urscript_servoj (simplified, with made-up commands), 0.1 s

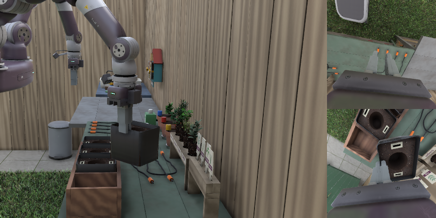R joints 26 46 17 75 4 42 14, 496 -392 240, 2 4 -100, 68 73 4, 3. L joints 51 18 32 106 0 24 -51, 273 451 263, 0 0 -100, 0 100 0, 24. Torso joints 867. Base. Camera 454 -1405 495, 15 97 -19, 99 -14 4
right: servoj([0.4580, 0.8054, 0.2926, 1.3097, 0.0665, 0.7320, 0.2477])
right: rq_move(247)
left: servoj([0.8928, 0.3103, 0.5520, 1.8501, -0.0040, 0.4261, -0.8909])
left: rq_move(191)
set_torso([0.867])
set_base([0.000, 0.000, 0.0000])

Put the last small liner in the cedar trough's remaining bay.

right: servoj([0.5033, 0.7706, 0.3154, 1.3499, 0.0756, 0.7049, 0.0376])
right: rq_move(245)
left: servoj([0.8935, 0.3105, 0.5524, 1.8502, -0.0036, 0.4252, -0.8920])
set_base([0.000, 0.000, 0.0001])
